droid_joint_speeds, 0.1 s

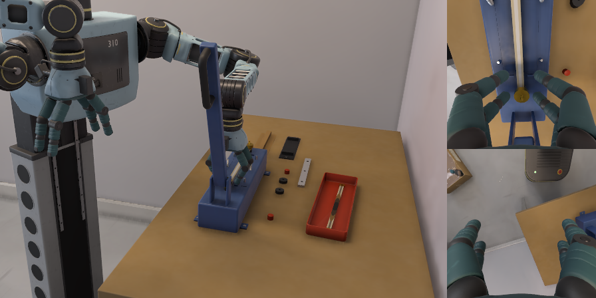R joints -3 119 24 132 -55 84 137, 329 -262 304, 0 0 -100, 0 100 0, 112, tips 19 -66 131, 19 66 131, -19 66 131, -19 -66 131. L joints 68 40 -79 110 -107 96 84, 423 135 103, -1 7 -100, 96 28 1, 34, tips 19 25 131, 19 -25 131, -19 -26 131, -19 26 131. Torso joints 708. Base. Camera 1034 -813 640, -51 77 -38, 82 57 3

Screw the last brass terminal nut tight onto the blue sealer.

[0.00, 0.00, 0.00, 0.00, 0.00, 0.00, 0.00, 0.00, 0.000, 0.000, 0.000, 0.000, 0.000, 0.000, 0.000, 0.000, 0.000, 0.000, 0.000, 0.000, -0.16, -0.04, 0.21, -0.01, 0.06, 0.09, 2.19, 0.69, 0.000, 0.000, 0.000, 0.000, 0.000, 0.000, 0.000, 0.000, 0.000, 0.000, 0.000, 0.000, 0.000, 0.000, 0.000, 0.00]
